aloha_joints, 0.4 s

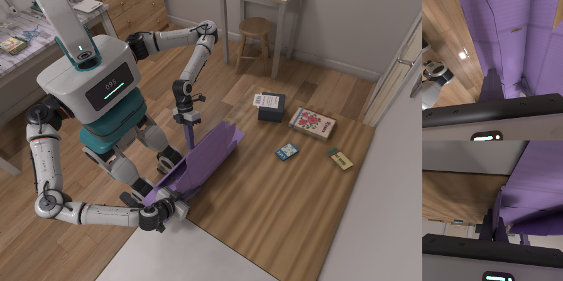R joints 68 40 -83 72 -48 55 -76, 549 -72 799, 3 82 -57, -100 7 5, 3. L joints 93 45 -102 124 -107 57 -16, 423 64 836, 26 -36 -89, 94 -11 32, 0. Torso joints 282. Base. Camera 923 -352 1728, -40 44 -81, 82 56 -10
[1.629, 0.781, -1.778, 2.171, -1.861, 0.996, -0.273, 0.00, 1.185, 0.695, -1.449, 1.253, -0.840, 0.954, -1.333, 0.02, 0.282, 0.000, 0.000, 0.000]

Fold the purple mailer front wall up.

[1.607, 0.742, -1.777, 2.035, -1.723, 0.991, -0.416, 0.00, 1.179, 0.672, -1.451, 1.219, -0.837, 0.994, -1.366, 0.00, 0.282, 0.000, 0.000, 0.000]
